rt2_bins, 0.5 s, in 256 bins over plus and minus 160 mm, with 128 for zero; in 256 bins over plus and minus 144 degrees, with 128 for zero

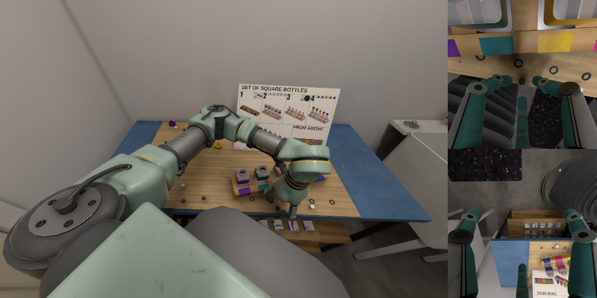R 334 -421 278, 0 0 -100, 0 100 0, 142, tips 0 -82 147, 71 41 147, -71 41 147. L 376 -9 52, 0 0 -100, 95 -32 0, 41, tips 0 28 147, 25 -14 147, -25 -14 146. Base. Head 32 47. Camera 92 40 558, 57 37 -73, 54 -84 0

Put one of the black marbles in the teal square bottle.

0 128 128 128 128 128 128 0 128 128 128 128 128 128 128 128 128 126 127 109 128 128 128 206 128 123 128 122 131 127 134 131 128 128 128 128 128 128
